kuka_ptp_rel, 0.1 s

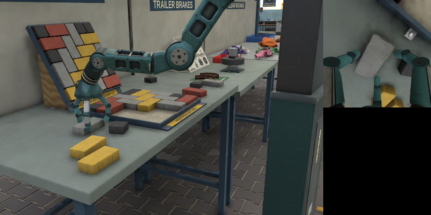R joints -27 25 70 -14 -58 -157, 540 212 35, -1 0 -100, -99 -15 1, 92, tips 0 -55 152, 47 27 152, -48 27 152. Torso joints 787. Base. Camera -312 928 414, 57 -77 -29, -81 -59 -2

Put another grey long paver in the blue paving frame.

PTP_REL {A1 0.04, A2 0.00, A3 -0.21, A4 -0.02, A5 0.23, A6 0.02}
GRIP(70.6)
SET_thumb({thumb_x 0.0, thumb_y 2.7, thumb_z 0.0})
SET_index({index_x -1.9, index_y -1.1, index_z 0.0})
SET_middle({middle_x 2.2, middle_y -1.2, middle_z 0.0})
